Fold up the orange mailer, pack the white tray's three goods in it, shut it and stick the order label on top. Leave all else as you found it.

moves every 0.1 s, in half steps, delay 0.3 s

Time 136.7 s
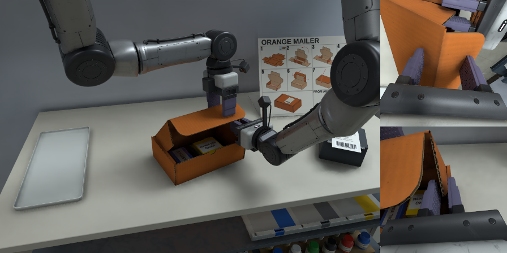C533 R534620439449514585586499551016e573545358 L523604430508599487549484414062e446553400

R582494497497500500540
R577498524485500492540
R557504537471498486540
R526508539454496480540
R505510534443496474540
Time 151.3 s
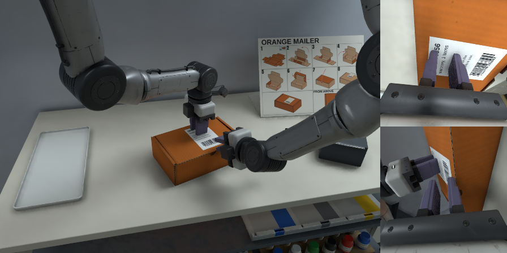C533 R524622416454539580519592466021e579537347 L507628441499600503549503413022e453559383

R528484498490500495540 L532504437
R510494499497500500539 L518514464
L506518489
L503516497
hold
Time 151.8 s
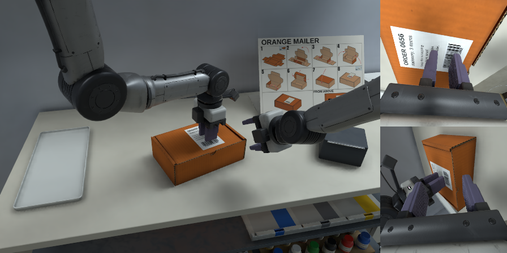C533 R542613414459558571529582450064e591523339 L514626429498600503549503413022e455560375

L500504500
hold
hold
L486468497500500500540
R500500500 L469430490500500500540
L440410480500500500540
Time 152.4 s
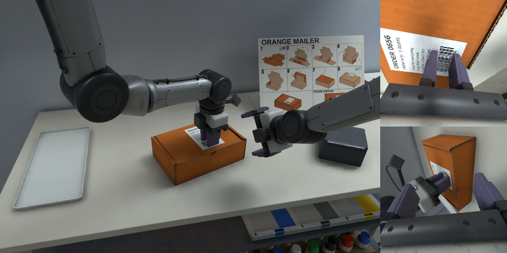C533 R542612414459557571528582450094e592523339 L515629427498600503549503413022e456560375

L418408468500500500540
L407416453500500500540
L410428445499500501540e408486449
L427442448499500501540e424484456
L446456463500500500540
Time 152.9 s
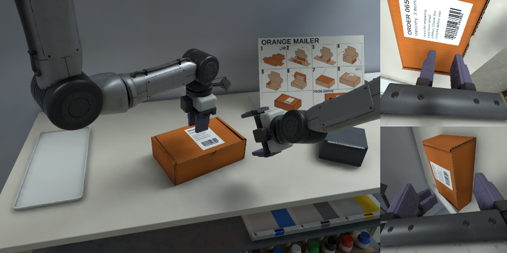C533 R542612414459557571528582450094e592523339 L503611423499600503549503413032e443560367

L470478479500500500535
hold
L500500500
hold
hold
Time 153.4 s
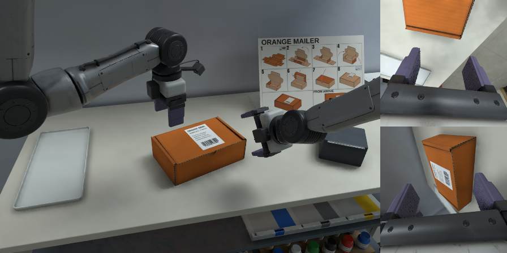C533 R542612414459557571528582450094e592523339 L486597412499600503549503413077e425556357

hold
hold
hold
hold
hold
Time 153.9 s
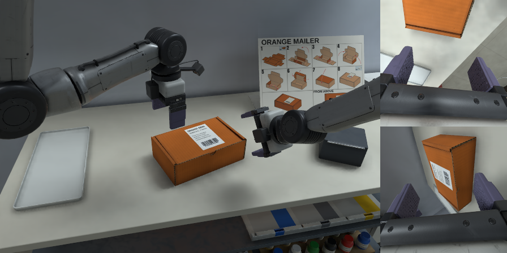C533 R542612414459557571528582450094e592523339 L486597412499600503549503413094e425556357

hold
hold
hold
hold
hold
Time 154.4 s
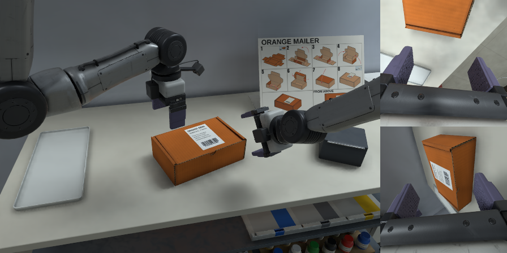C533 R542612414459557571528582450094e592523339 L486597412499600503549503413094e425556357

done
